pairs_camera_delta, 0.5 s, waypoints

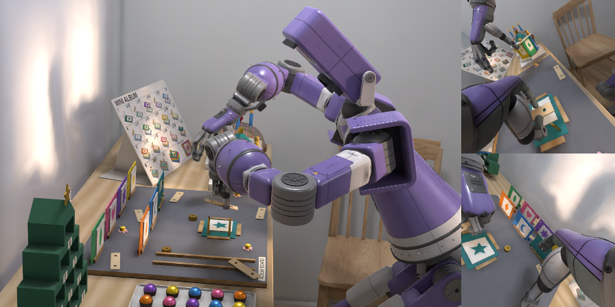R -42 6 2047, -6 96 28, -93 5 -37, 96, tips 15 -12 123, 23 106 124, 6 106 125, -10 40 66. L -12 142 1881, -2 96 29, 2 29 -96, 9, tips 17 -30 107, 18 -62 108, 6 -45 64, -10 -43 57. Base. Camera 763, 6 -96 -28

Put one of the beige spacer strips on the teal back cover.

R: position x=+0 y=+0 z=+0 thumb thumb_x=+0 thumb_y=+0 thumb_z=+0 index index_x=-1 index_y=+0 index_z=+0 middle middle_x=-1 middle_y=+0 middle_z=+0 ring ring_x=+0 ring_y=+0 ring_z=+0 | L: position x=-2 y=+19 z=-13 rotation rx=-0.6 ry=+4.2 rz=+0.7 grip=-9 thumb thumb_x=+0 thumb_y=-10 thumb_z=-5 index index_x=+2 index_y=+10 index_z=-5 middle middle_x=+0 middle_y=+0 middle_z=-1 ring ring_x=+0 ring_y=+0 ring_z=+0 | base forward=+0 left=+0 turn_left=+0.0
